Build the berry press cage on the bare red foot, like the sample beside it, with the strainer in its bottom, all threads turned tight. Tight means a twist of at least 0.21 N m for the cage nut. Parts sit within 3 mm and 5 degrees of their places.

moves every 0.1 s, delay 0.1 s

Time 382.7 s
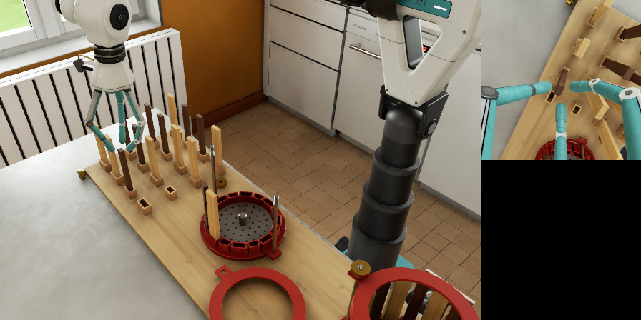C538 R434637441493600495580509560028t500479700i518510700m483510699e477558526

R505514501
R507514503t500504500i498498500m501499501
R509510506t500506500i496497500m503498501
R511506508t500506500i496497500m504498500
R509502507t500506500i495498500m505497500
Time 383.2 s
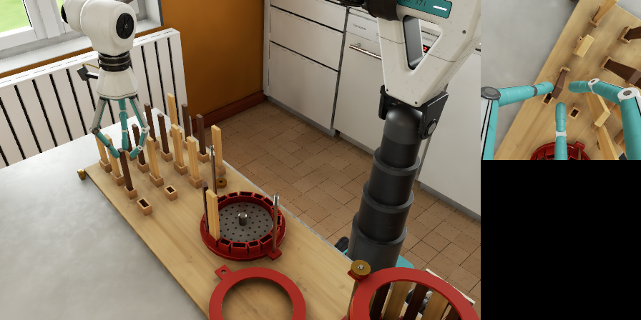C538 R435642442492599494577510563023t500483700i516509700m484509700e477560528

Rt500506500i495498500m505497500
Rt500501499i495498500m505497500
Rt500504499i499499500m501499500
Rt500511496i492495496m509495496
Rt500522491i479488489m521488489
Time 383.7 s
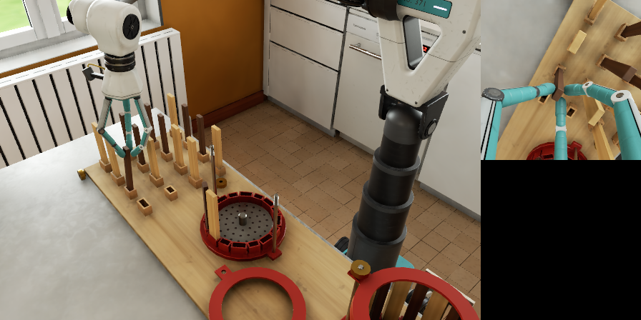C538 R437643443492599494577510563012t500485700i509506700m490505700e477561530

Rt500532486i468481482m532481482
Rt500533485
R503498500i471481483m528481484
R502496500t500531487m529482483
R503485500
R505472501
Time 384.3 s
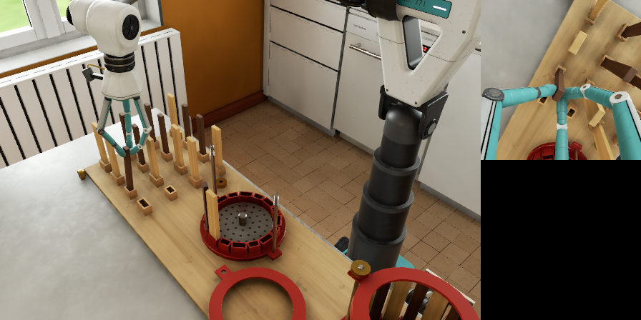C538 R437643443492599494577510563003t500487699i503504697m496504697e477561530

R510457500
R517453497500499500500
R529464488501497499500e502484496
R542477478502495499500e500487487
R554489470502492499500e499491482
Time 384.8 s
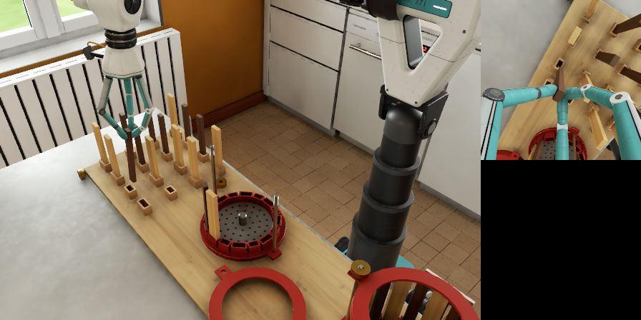C538 R443629442492600494576510564003t500488699i503505697m496505697e478554529

R560495467503490498500e499492478
R563498466503488498500
R563499466503487498500
R564499465503487498500
R563499465503487497500
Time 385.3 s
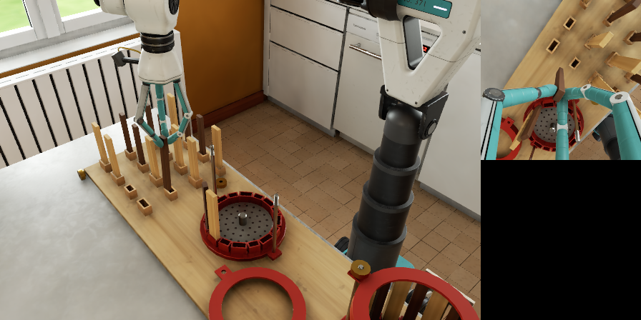C538 R464627430495600496567506574003t500488699i503505697m496505697e478551520

R563499465502487497500
R562500464502487497500
R557499460502488497500e506495454
R549500455502490498500e508498449
R532505453501492498500e509502451
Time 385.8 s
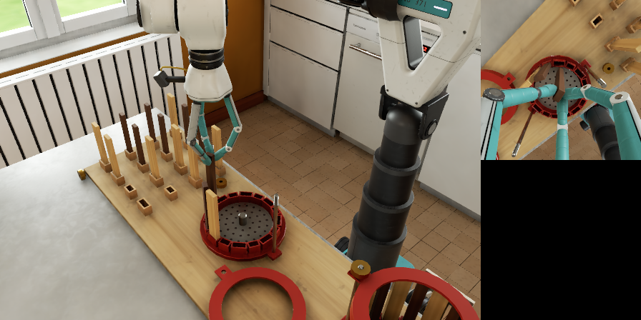C538 R489628415499600499552501585003t500488699i503505697m496505697e479550503

R517510455
R501515465500497499500
R492515475
R491511486
hold
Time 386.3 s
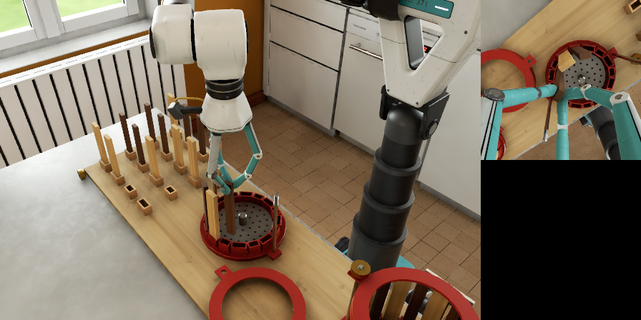C538 R495632398501600501546499589003t500488699i503505697m496505697e482552486

R499501498499500501500
hold
hold
hold
hold
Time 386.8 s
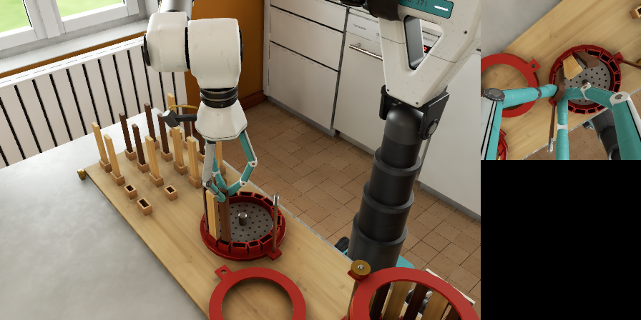C538 R493634397500600500546500589003t500488699i503505697m496505697e482553485

R501501501499500501500
R501502501499500502500
R501503501
R501503500
R501503499
R502503500
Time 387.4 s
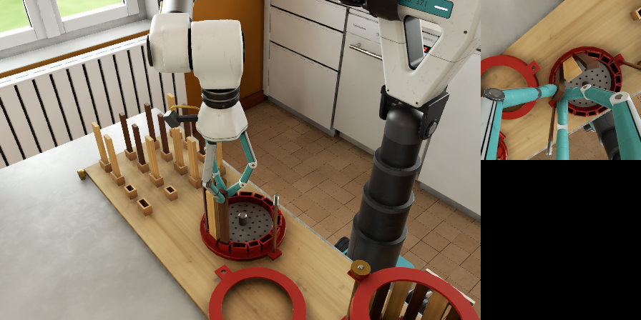C538 R493635397499600499546501589003t500488699i503505697m496505697e482553485

R502504500
R502505500
R502506500
R502507500
R502507500
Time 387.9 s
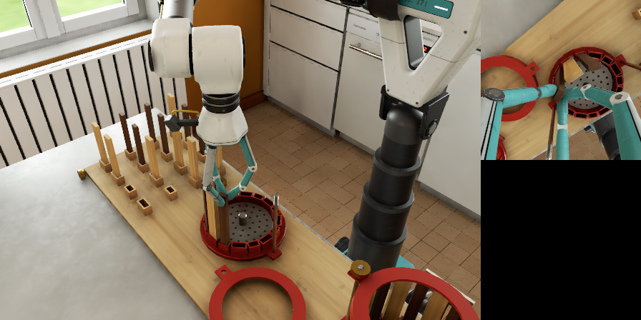C538 R493637397499600499546501589003t500488699i503505697m496505697e482554485

R502507500
R501506500
R501504500
hold
hold
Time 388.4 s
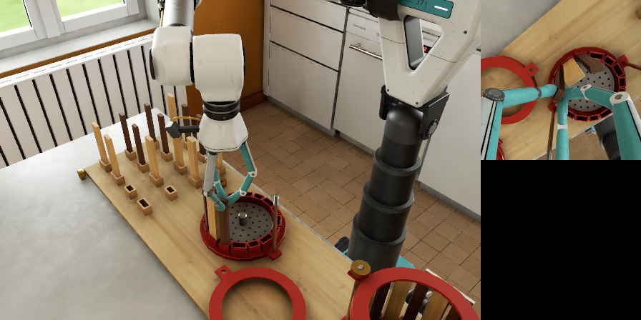C538 R493640397499600499546501589003t500488699i503505697m496505697e481556485

hold
Rt500525490i477484487m524484487
R502498500t500510497i491494496m509494496
Rt500499500i501500500m499500500
Rt500499500i501501500m499501500
Rt500499500i501500500m499500500
Rt500499500i501500500m499501500
R501497499t500496499i505502500m495502500
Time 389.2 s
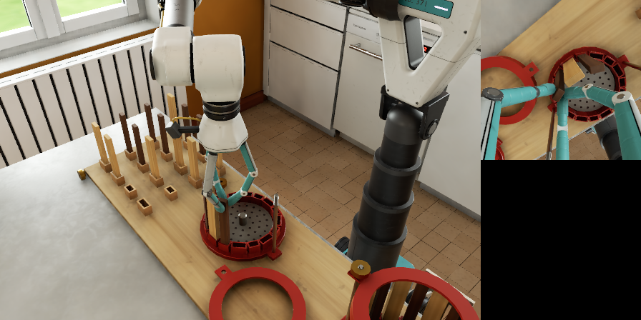C538 R493640397499600499546501589009t500485699i506506697m494507698e481556485

R501493499t500493500i509503501m492503501
R502482500t500495500i509503501m492503501
R502472502t500499501i506502502m494502502
R501465510500501500500i503501501
R500465522500502500500t500501500i502500501
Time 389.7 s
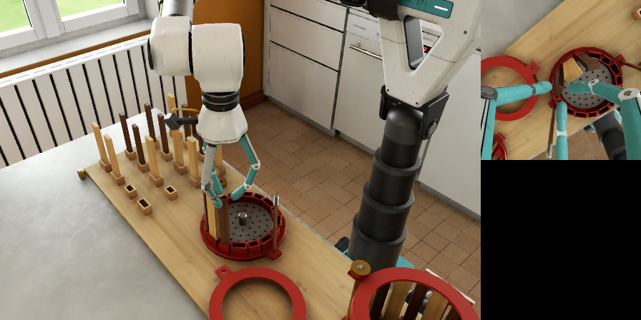C538 R493633398499600499546501589026t500480700i516510699m484510700e482552486

R497475539501505500500m499500500
R495486555501507500500
R494496565501509499500e490497563
R494500569500511499500
R494502570501512499500
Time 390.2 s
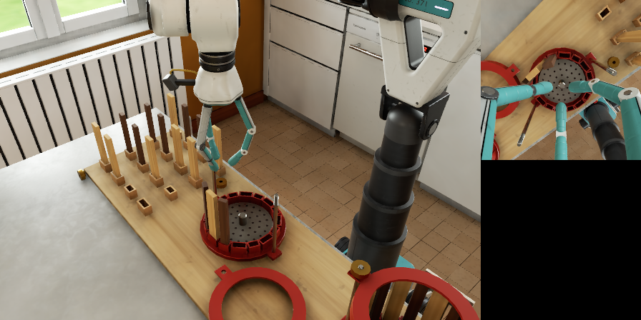C538 R491627416499600499553501585026t500480699i517510699m483510700e479549501

R495502569501513499500
R495502569501513499500
R494504569501514500500
R495510567501513500500
R495518563501512500500
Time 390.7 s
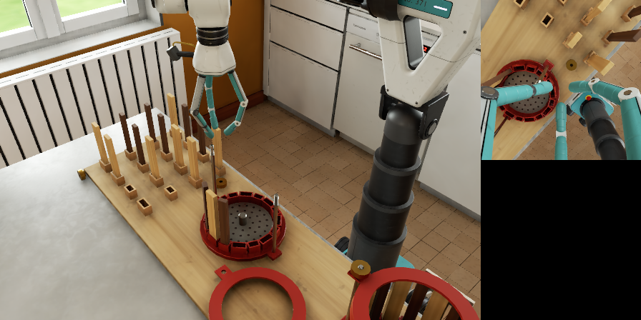C538 R488628444499600499568501574026t500480699i517510699m483510700e479552530

R497523550501510499500
R498523536501508499500e510514536
R500516520501506500500
R501508509501503500500
hold
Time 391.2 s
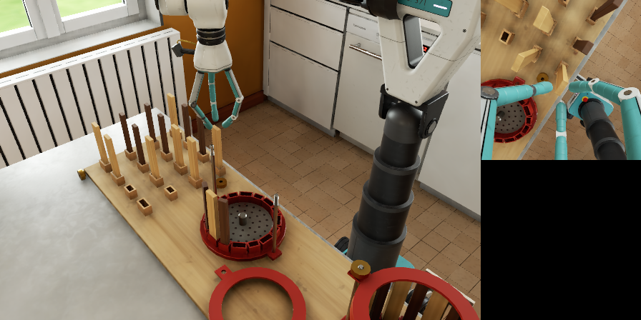C538 R487637462500600500576500564026t500480699i517510699m483510700e483558549

hold
hold
hold
R501505499
R501510500
R501514500
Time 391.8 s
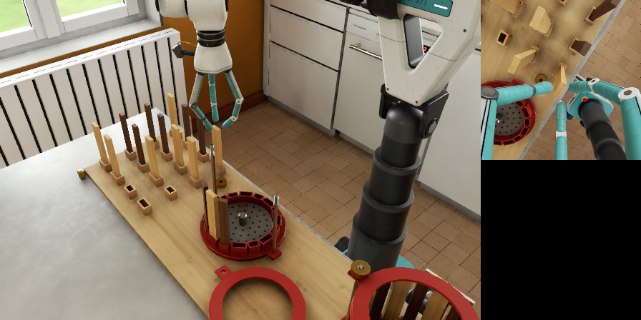C538 R487638462500600501577499564026t500480699i517510699m483510700e483558550

R502514500t500503500i498499500m502498500
R502511500t500505500i496498500m504497500
Ri496498500m504497500
Rt500505500i496498500m505498500
Rt500505500i496498500m505498500
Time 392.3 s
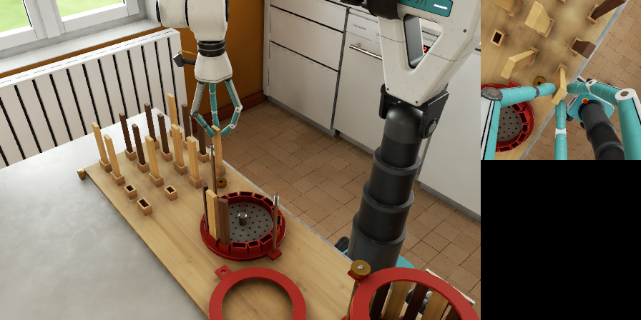C538 R487643462500600501577499564017t500485699i513508699m487507700e483560549

Rt500505500i496497500m505497500
Rt500499500i496497500m500499500
R501500499t500507498i493495497m507494497
Rt500519493i481488491m520487490
Rt500529487i471482483m531481482
